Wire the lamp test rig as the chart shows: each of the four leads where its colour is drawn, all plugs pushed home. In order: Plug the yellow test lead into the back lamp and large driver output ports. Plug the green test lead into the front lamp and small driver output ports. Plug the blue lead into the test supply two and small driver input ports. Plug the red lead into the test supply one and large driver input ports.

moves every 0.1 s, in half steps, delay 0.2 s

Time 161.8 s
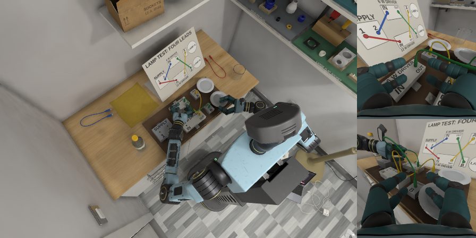C569 R572785383402513517518502598039t519473631i519527631m481527631r481473631e670756316 L511784379519528594598496482035t519526610i519474610m481474610r481526610e496767253

R590468518504502527500 L485466419476500504500
R588466524504500527500e482508484 L485466419475500506500
R583464527504500524500e473520489 L487468423476502504500
R565470524505500517500e472524493 L489474440482502504500
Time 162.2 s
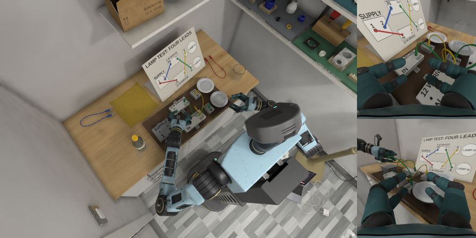C569 R589779385402499518518502598039t519473631i519527631m481527631r481473631e669753309 L508778364517540590598497482035t519526610i519474610m481474610r481526610e492761240

R545480518503500510500e477520497 L492480458488502503500
R523490510501500506500
L499496492497500500500
hold
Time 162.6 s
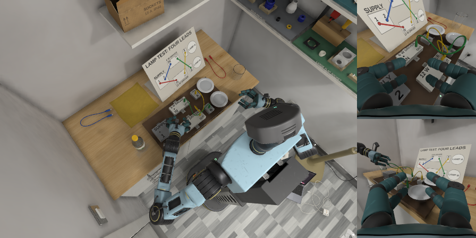C569 R600774389402490518518502598039t519473631i519527631m481527631r481473631e665756308 L506774354517549585598497482035t519526610i519474610m481474610r481526610e487752232

hold
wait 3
R500502500 L499500502
hold
hold
